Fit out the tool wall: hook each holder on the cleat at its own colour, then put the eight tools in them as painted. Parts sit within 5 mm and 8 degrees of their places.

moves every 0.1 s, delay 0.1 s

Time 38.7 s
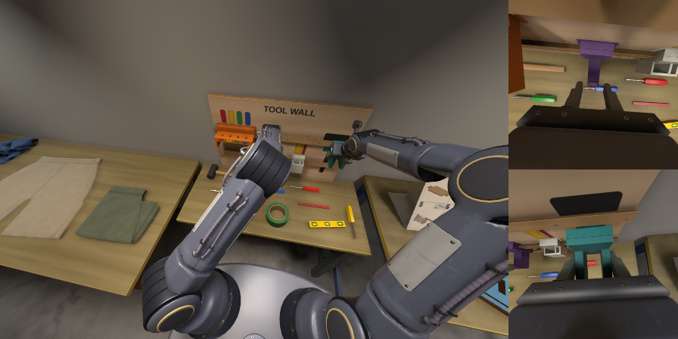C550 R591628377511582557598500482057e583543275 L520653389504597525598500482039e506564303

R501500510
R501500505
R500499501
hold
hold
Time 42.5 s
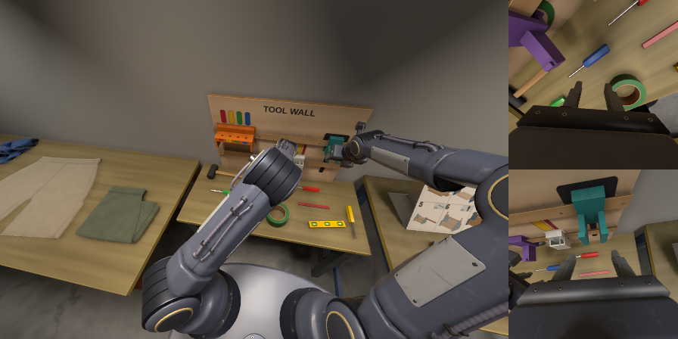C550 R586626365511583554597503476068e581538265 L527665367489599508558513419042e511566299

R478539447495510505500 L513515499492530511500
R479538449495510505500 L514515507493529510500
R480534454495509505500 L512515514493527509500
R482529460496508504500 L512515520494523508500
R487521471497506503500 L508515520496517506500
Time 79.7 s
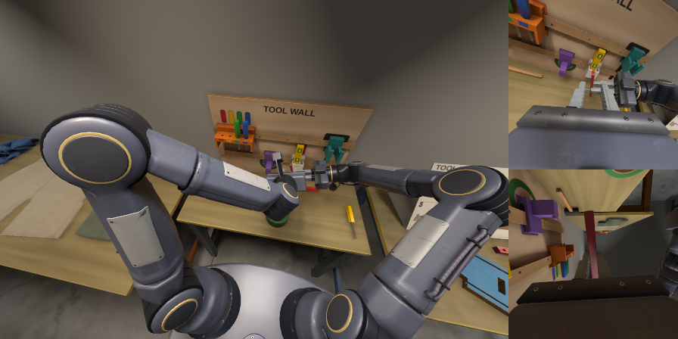C550 R542637357406529516485507401014e606568289 L534614344529550581594471483029e456535287

L505510516501499500500
L507512519
L507512520
L505510517
L503507512
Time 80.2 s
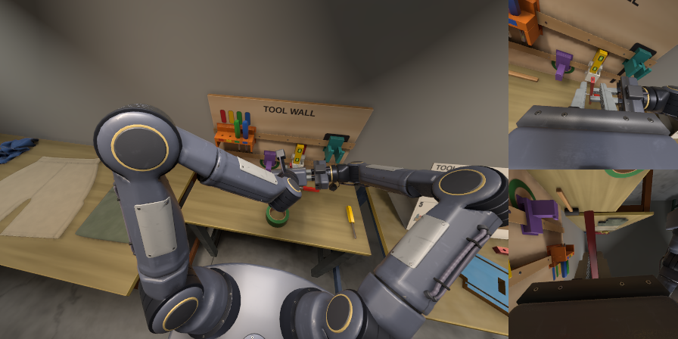C550 R542637357406529516485507401014e606568289 L537620354529549582595472484024e462538294

L502503506
L500501502
hold
hold
L500499499
hold
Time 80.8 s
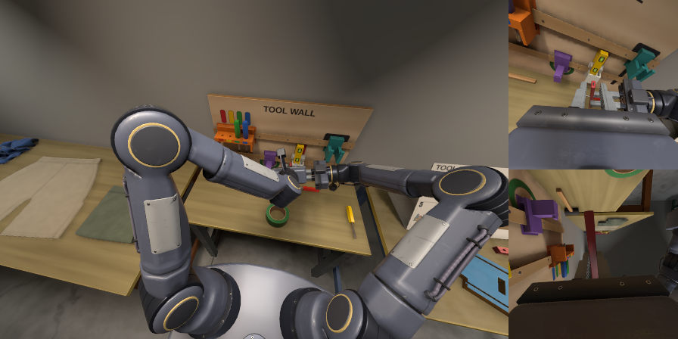C550 R542637356406529516485507401014e606568289 L538621356529549582595472484024e464540297

hold
hold
L499499499500500499476
hold
hold
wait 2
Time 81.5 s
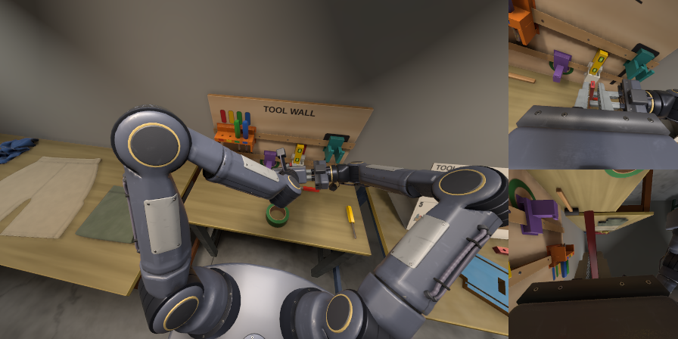C550 R542637356406529516485507401014e606568289 L538621357529549582594471484009e464540297

hold
hold
hold
R499499499500500500511
hold
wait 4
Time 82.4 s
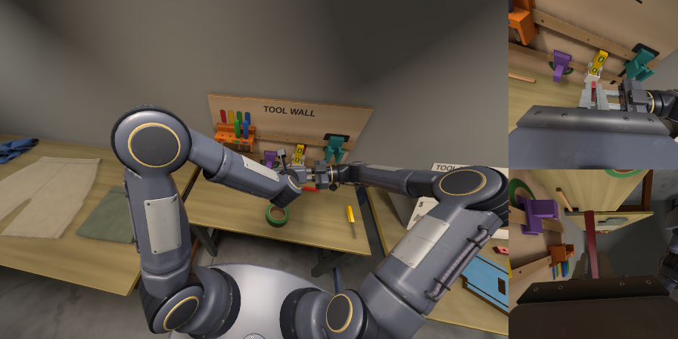C550 R543637356406529516485507401025e606568289 L539621356529549582594471484006e464540297

hold
R501499499
R508497498
R518494496
R528493494501498498500 L500499500500500501500
R536495491503495496500 L502498503
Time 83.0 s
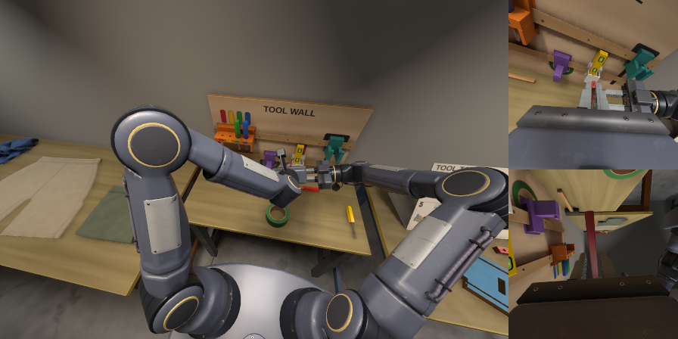C550 R546636356406529516485506401025e607568287 L539621356529549582594471484006e464540297

R540503488506490492500 L509496511500500504500
R540513486510484486500 L519492522500501508500
R538521485512480482500 L529488534500501511500
R537526484513477480500 L535485543500501514500e530519520
R537528485514476479500 L537485545500501514500
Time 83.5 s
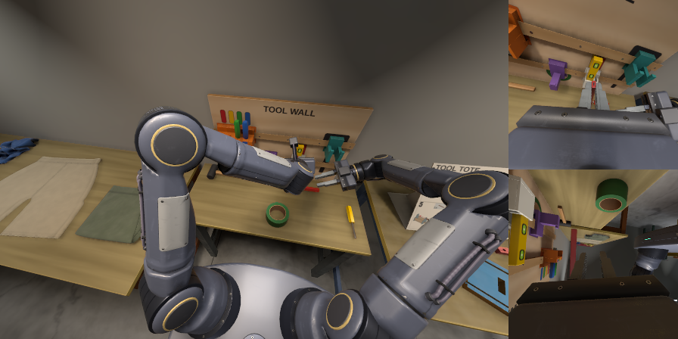C550 R568640350411546501510521403025e609568286 L547618366524553582597482484006e471543300

R538529485515475478500 L534488543500502513500
R538528485515475478500 L525494535500502510500
R539527486515476478500 L515502527501501506500
R539526487515476478500 L507507519501500503500
R539526488515476478500 L502509512
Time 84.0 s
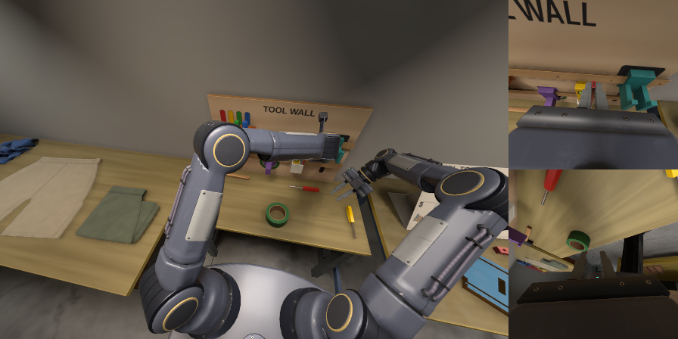C550 R587655342437576484557530423025e607567287 L562614386514557581598501482006e486556310

R539526489515476478500 L500507507
R539525489514477478500 L499503503
R538525490514477479500e501493491 L499501501
R534524492513479481500 L499500499
R526522494510485486500
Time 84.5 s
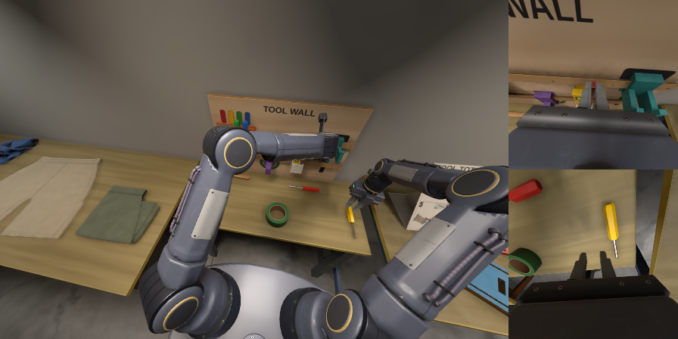C550 R611671336484598491594513469025e606562283 L564618391513557581598503482006e489559312

R515518496506491491500
R507514498503495495500
R501507499
R499502499
R499500499
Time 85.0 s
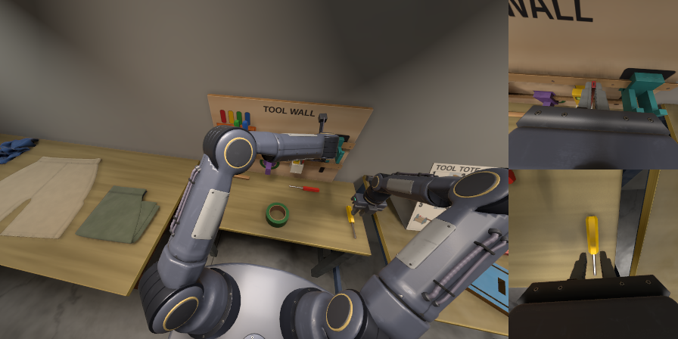C550 R619680334500600500599500486025e606563283 L564618391513557581598503482006e489559312

hold
hold
L499500500
hold
L498502501
L498503502
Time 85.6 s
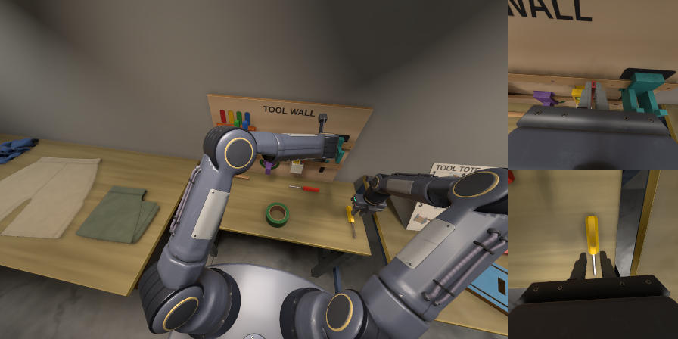C550 R619680334500600500599500486025e607563283 L564619392513557581598503482006e489559312

L498504502
L498504501
L498504500500500499500
L498504500
L498503500
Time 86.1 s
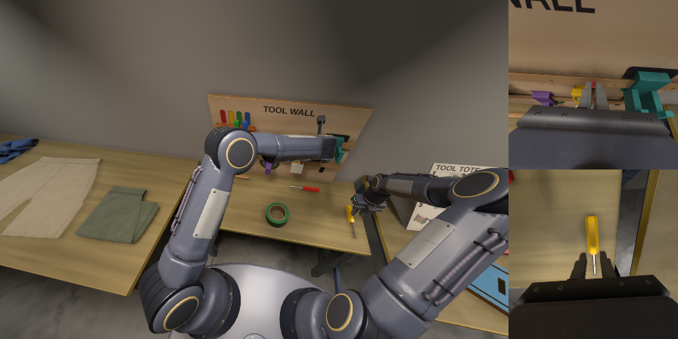C550 R619680334500600500599500486025e606563283 L564621393513557581598503482006e489560313

L499502499
hold
hold
R499499499500500500517
R499500499 L499502499
R499502499 L498505499
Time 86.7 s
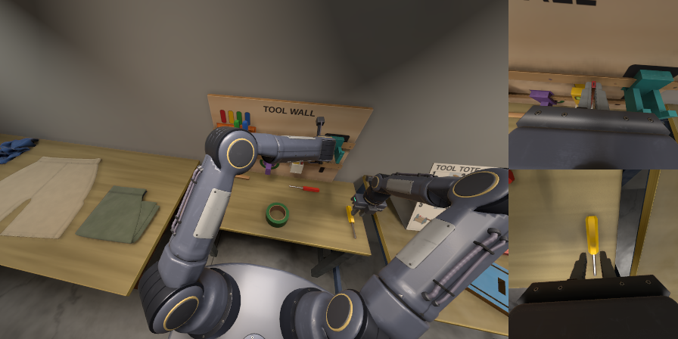C550 R619680334500600500599500486025e607563283 L564622393513557581598503482006e489561313

R499506499 L498512499
R499509499 L498517500
R499511499 L499518500
R499512499 L499516499
R499512499500501499500 L499513498
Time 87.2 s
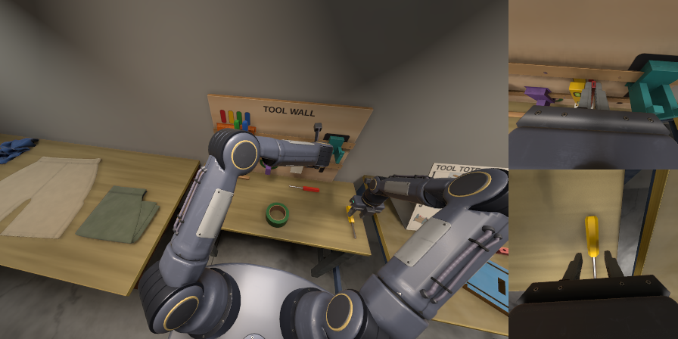C550 R619684334500600500599500486042e607566285 L564630393513557581598503482006e491563315

R499512499 L498510499
R499512499 L498505500
R499513499 L498502499
R499512499 L499500499
R499510499 L499499499
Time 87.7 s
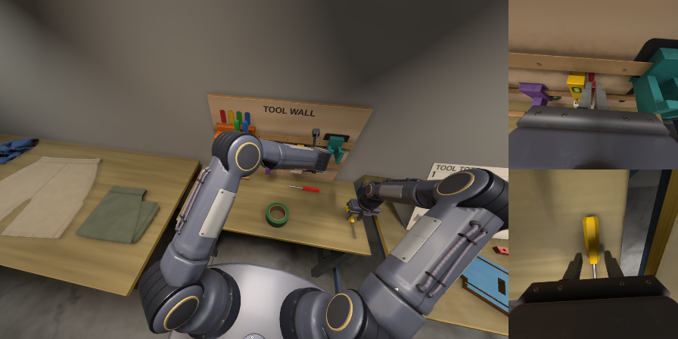C550 R619692334500600500599500485042e608570288 L563635393514557581598503482006e492565315

R499506499
R499503499
hold
hold
hold
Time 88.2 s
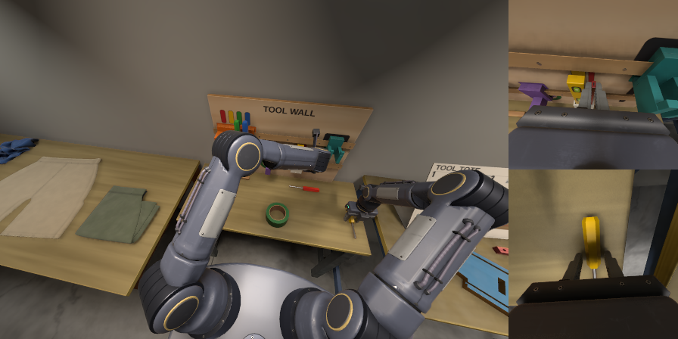C550 R619695334500600500599500485042e608572290 L563635393514557581598503482006e492565315

hold
R499499500500500500460 L499499499500500500510
R499499500500500500460 L499499499500500500504
R499499499500500500460
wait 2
R499499500500500500473
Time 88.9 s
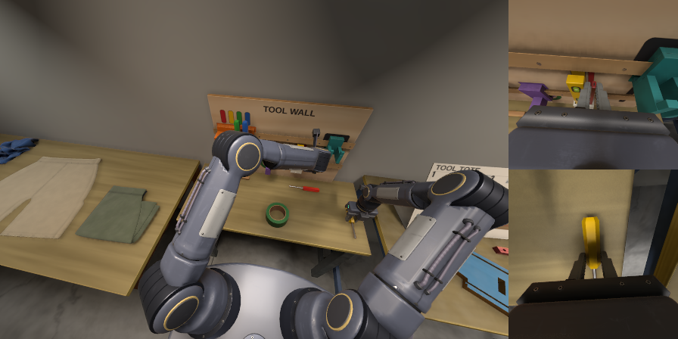C550 R619695334500600500599500485026e609573290 L564635393513557581598503482010e492565315

hold
R499497499
R499495499 L498498497
R497488500501500500500 L497494493
R493480500502499502500 L497491487
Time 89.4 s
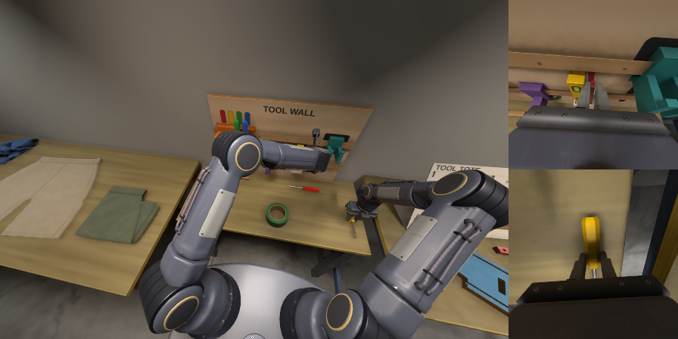C550 R619695334500600500599500485025e608572289 L563635392513557581598503482010e492565315

R482471502504497505500 L495487478499501500500
R471464504506494508500 L492485469498501499500
R458459506509491511500 L485482463494503497500
R449458507512489514500 L479480461488505495500
R445456508513488516500 L472478464481508492500
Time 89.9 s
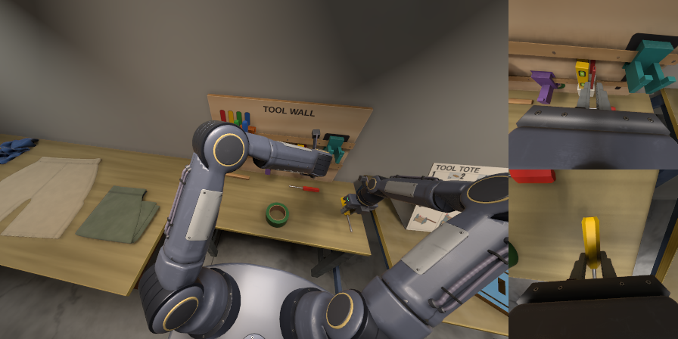C550 R604677337486598511599515497025e608562279 L558627377518562576598498478010e485555310

R444456507513488516500 L467477467476510489500
R443455508513488516500 L464475468473512488500
R443455508513488516500 L464474468473513487500
R445455507512488516500e509502483 L466473469473513487500
R445455506513488517500e510505487 L467473469474512488500
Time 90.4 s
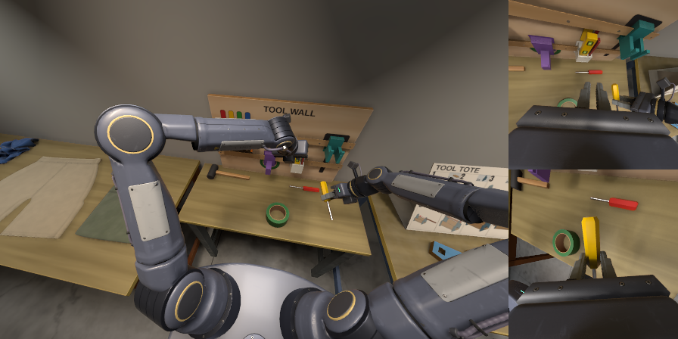C550 R574653341455585526588540525025e610555265 L541614360544582537588467467010e449546307

R444455506513489517500e510506492 L474479473477511489500e455519507
R446456506513489516500 L483487478482509491500e466525515
R453461505511490514500 L494498487488506494500e481523517
R464469503508492511500 L502506495494503497500e494516515
R477480501505495507500 L505506497e499511512
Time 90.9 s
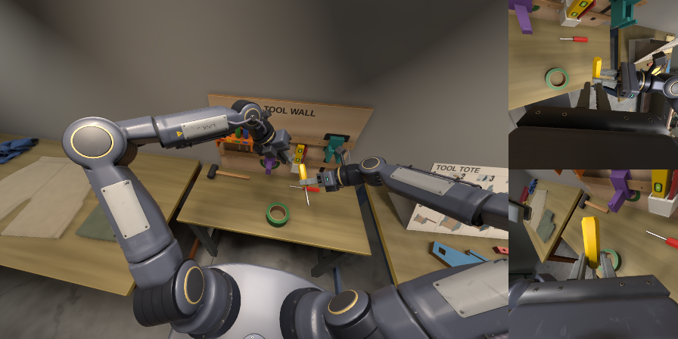C550 R549632344430564531570552549025e615558261 L532607349560580503577444469010e428555311

R488489500503497504500 L503504499e500508508
Le500505504
hold
hold
hold
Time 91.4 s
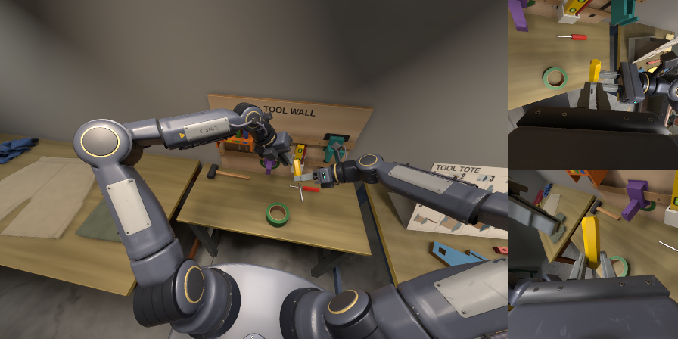C550 R542626345424557530563554556025e616560262 L533609349560580501576443469010e427559314

hold
hold
hold
L500500499500500500527
L501501499e500506506
L503503499e500509509
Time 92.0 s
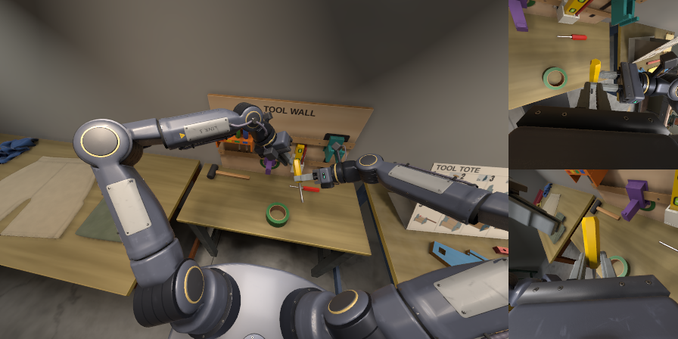C550 R542626345424558530563554556025e616560262 L533609349560580501576443469010e427559314

L505506499e502508509
L506507499e504506507
R499499499 L506507499
L507508499
L506508499
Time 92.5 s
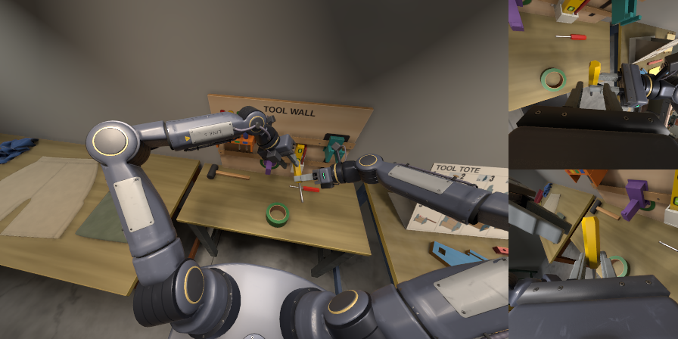C550 R542626345424558530563554556025e616560262 L536613349560580501576443469037e429562318

L506508499499500500500
L507508499
L508509499
L507510499
L507510499
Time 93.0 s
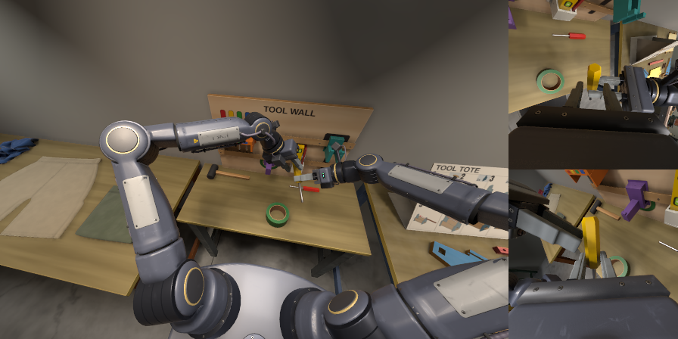C550 R542626345424558530563554556025e616560262 L540618349560580500576443470037e432564321

L507509499
L504506500
L502503499
hold
hold
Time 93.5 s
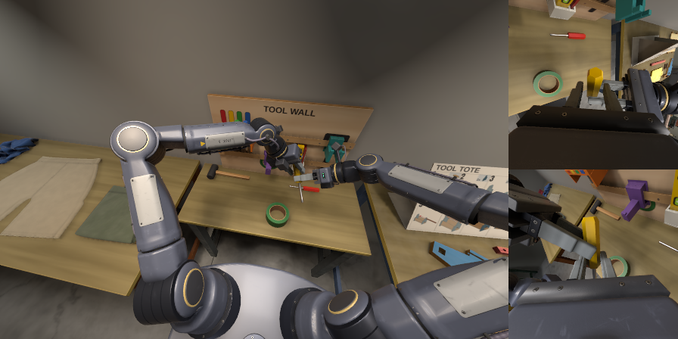C550 R542626345424558530563554556025e616560262 L544622349560580500576443470037e435566323

hold
L499499499500499500462
hold
hold
hold
hold
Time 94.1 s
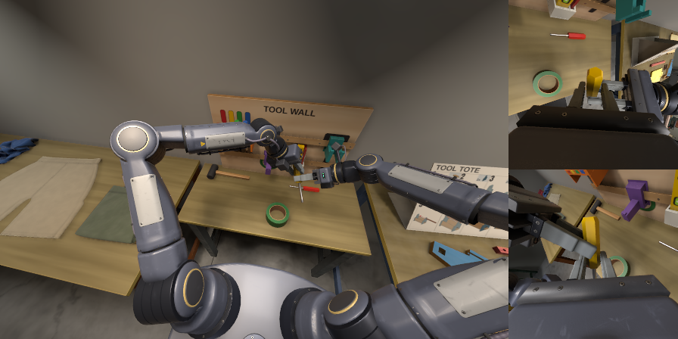C550 R542626345424558530563554556025e616560262 L544622349560580500576443471029e435566323

hold
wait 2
R499500499501500500511
hold
R499499499500500500500
hold
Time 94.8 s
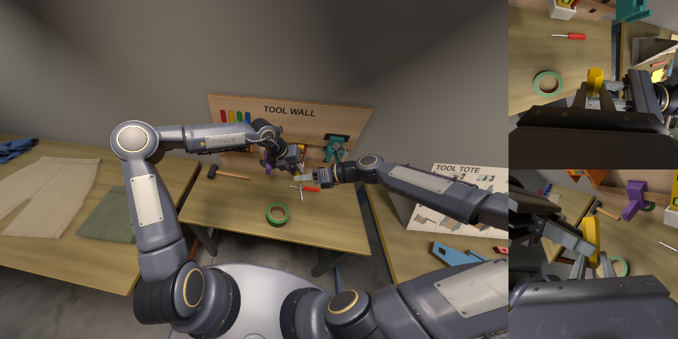C550 R542626345424557530563554556025e616560262 L544622349560580501577443470022e435566323

hold
hold
R500499499
R502498498
R506495496
R512489494
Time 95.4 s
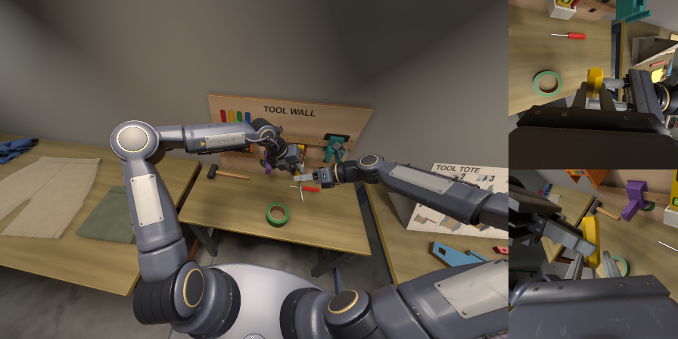C550 R543626345424557530563554556036e616560261 L544622349560580500576443471022e435566323

R518485492 L498498500501500500500
R521483491 L495497502502500500500
R519488493500501499500 L486492508505498502500
R516496498500503498500 L474486518509496504500
R515511508499507495500 L460480527514493506500e483477473
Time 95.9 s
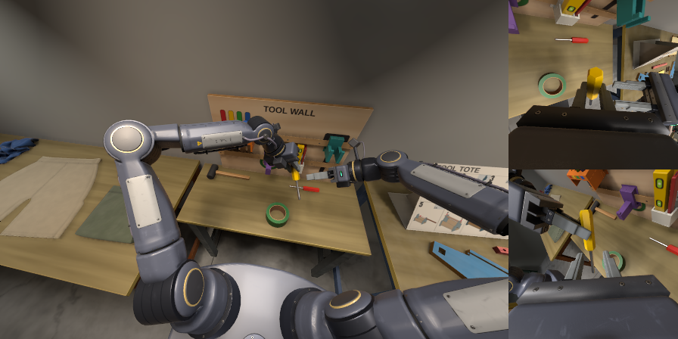C550 R553619341425558531564553555036e615556253 L539620352558581506578446469022e433564321

R516529519498513490500 L450475533517492507500e481473466
R518543528497518485500 L444471538519491508500
R521553535496521482500 L441469540520490509500
R522555536496522482500 L443471538520490509500
R522553534497522482500e470497548 L447472535519491508500
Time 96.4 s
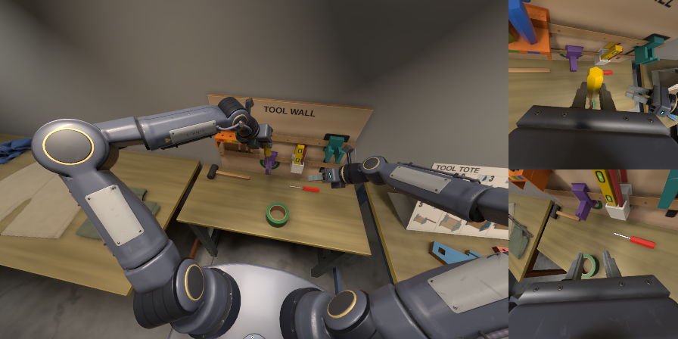C550 R562637353448573544585540533036e611555262 L515607369545581538588466468022e423552304

R521550531498521482500e461498551 L450472533517492508500
R519546529498520484500e449499554 L453473531516492507500
R519544528497519485500e436503557 L454474532516492507500
R517541527498517486500e431510555 L456477533516493507500
R515538525499514488500 L461480533515493506500
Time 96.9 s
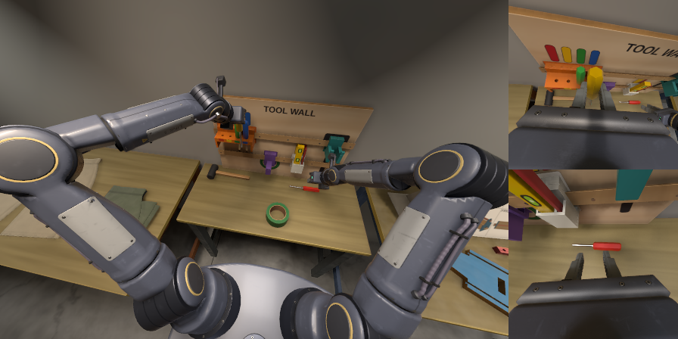C550 R575667372494586551599511493036e589555290 L486591390524567570597491476022e420545290

R511531520499509491500 L472488529511495504500
R507521514500505495500 L486499522506497503500
R503513508 L495507516
R501507503 L500509509502499500500
L502507504501500500500
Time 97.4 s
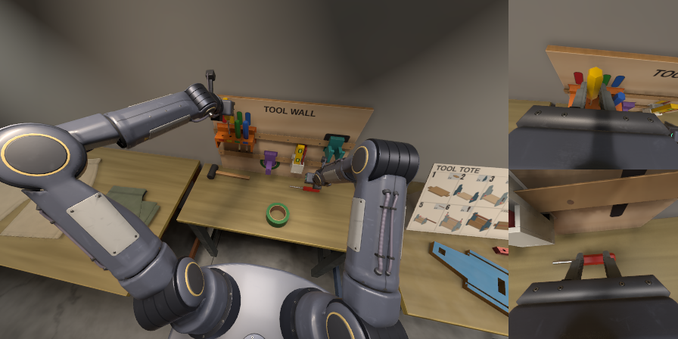C550 R579680380509586550598500482036e569564306 L475590404515558580598500482022e420546292

L501504501
hold
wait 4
R501499499 L501499499
R502499499 L502499499
hold
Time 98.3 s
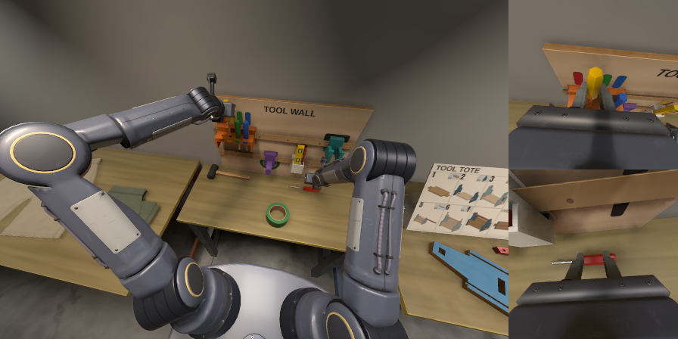C550 R579680380509586550598500482036e569565307 L475592405515557581598500482022e421547294

hold
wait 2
L500500498
L500501498
L499503498
L499504498500500499500
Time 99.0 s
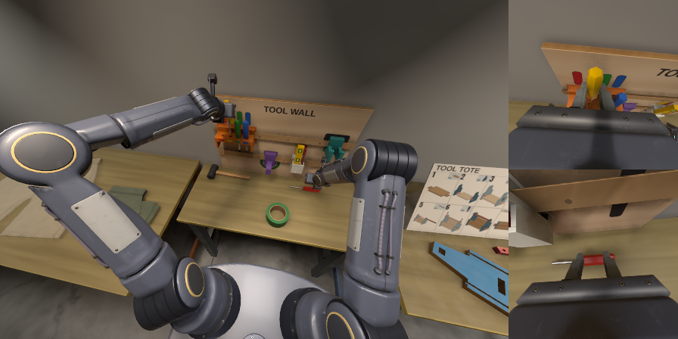C550 R579680380509586550598500482036e569565307 L476593405515557581598500481022e421547295

L500505498
L500505499
L500505499
L500504499
L500499499
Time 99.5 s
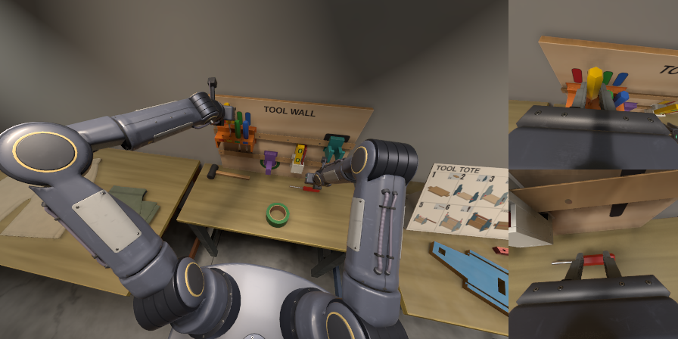C550 R579680380509586550598500482036e569565307 L476595405516557581598499481022e420548295

L500499499
hold
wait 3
R500499499500500500494 L500498498
L500497498
L500496499
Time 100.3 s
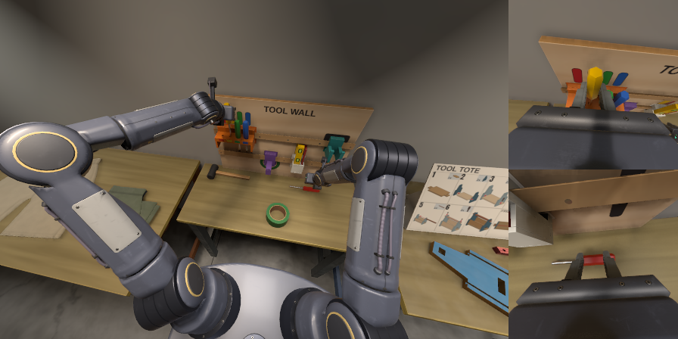C550 R579680380509586550598500482036e569565307 L475595404516557581598499482022e420548295

hold
L500498499
hold
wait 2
L500500499501499500500
L500501499
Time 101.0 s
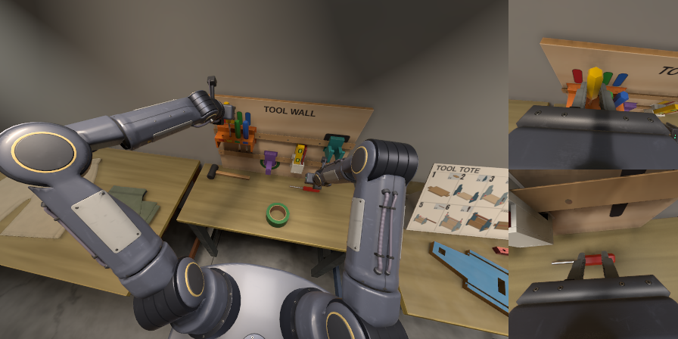C550 R579680380509586550598500482030e569565307 L475594405516557581598499482022e420547295

L500503498
L500504498
L500503499
L500498499500500500500
L500496498
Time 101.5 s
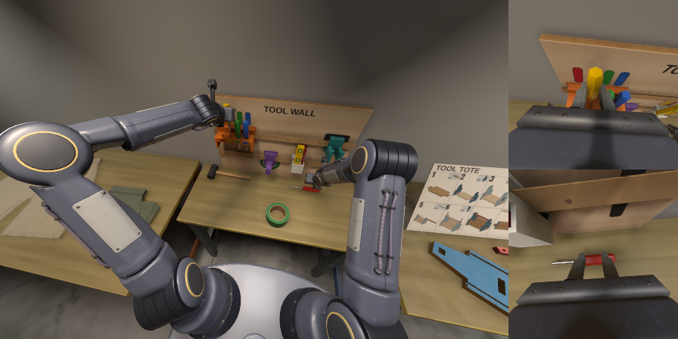C550 R579680380509586550598500482030e569565307 L475596405515556581598499482022e421547295

hold
hold
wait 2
L501499499499500500500
hold
L501498498
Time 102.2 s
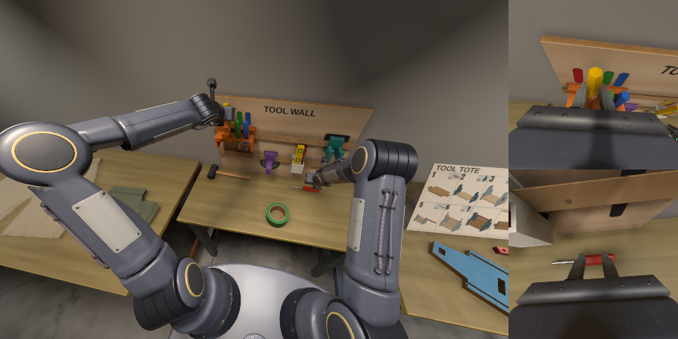C550 R579680380509586550598500482030e569565307 L475595405515556581598499482022e421547294

L501500498499500501500
L501502498
L501504499
L500499499
hold
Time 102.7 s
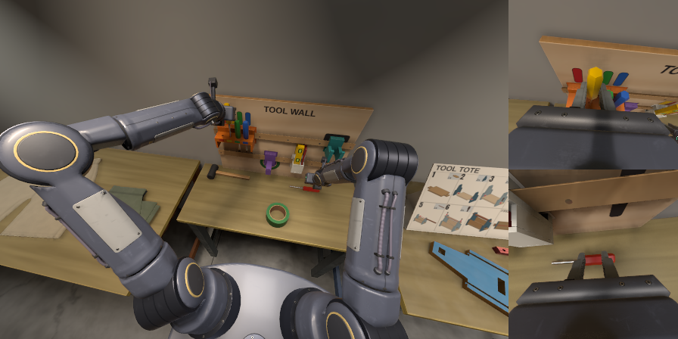C550 R579680380509586550598500482030e569565307 L476595405515557581598500482022e421547295

hold
hold
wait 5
L499500499501500500500
L498502499
L498504499
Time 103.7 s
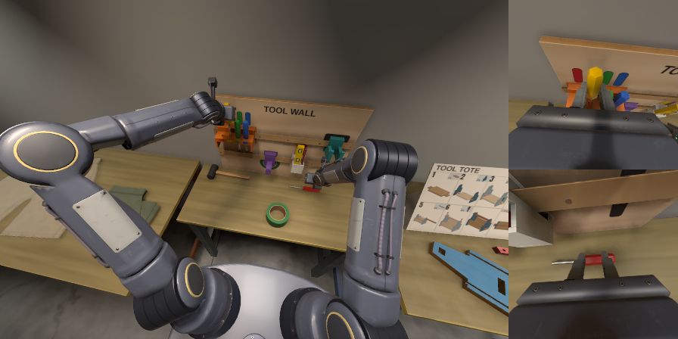C550 R579680380509586550598500482030e569565307 L475595405515557581598499482022e421547295

L500499499500500500500
hold
hold
L500499498
hold
